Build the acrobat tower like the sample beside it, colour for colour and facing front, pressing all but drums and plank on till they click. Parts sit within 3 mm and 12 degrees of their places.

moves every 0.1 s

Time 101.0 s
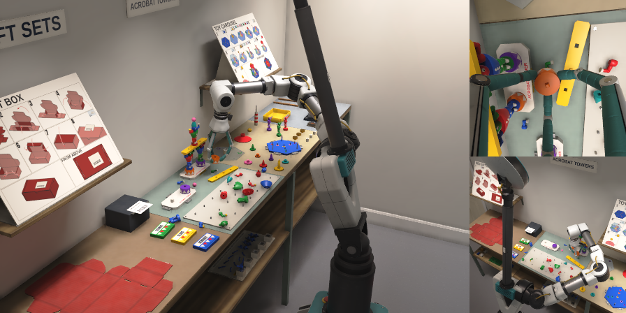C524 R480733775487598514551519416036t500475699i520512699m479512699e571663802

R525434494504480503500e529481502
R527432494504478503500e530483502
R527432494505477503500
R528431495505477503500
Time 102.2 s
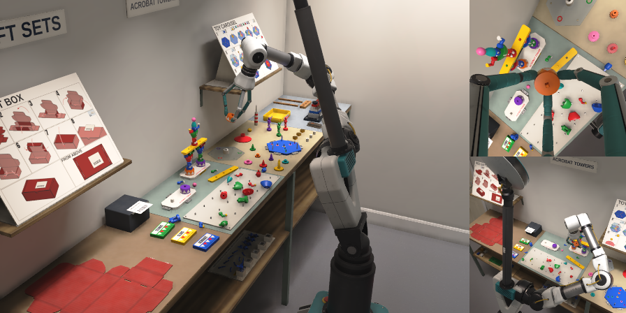C524 R498686772469594515586534463036t500475699i520512699m479512699e592651802

hold
R501499499
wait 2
R500498498499502500500
R499499497498504500500
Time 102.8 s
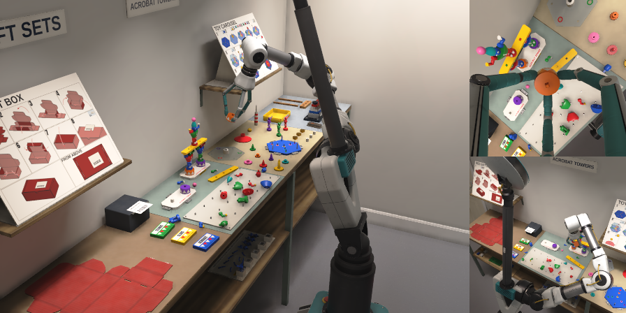C524 R498686773469594515587534464036t500475699i520512699m479512699e592651802

R495508498497508499500
R490521498496512498500
R484536500495517497500i488492496
R479549501495520497500
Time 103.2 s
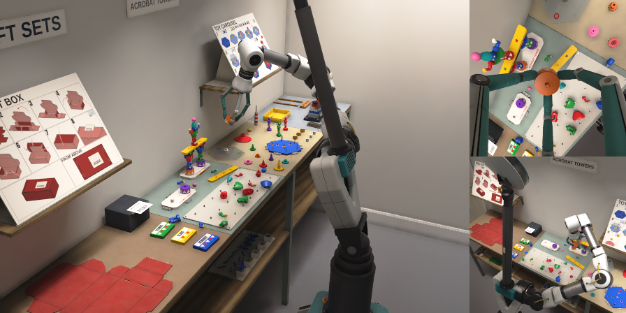C524 R496691772472595514583531453036t500475699i520511699m479512699e589652802

R476557502494523497500e477514502
R475562502494523497500e476514501
R474565502495524497500
R474566502495523497500
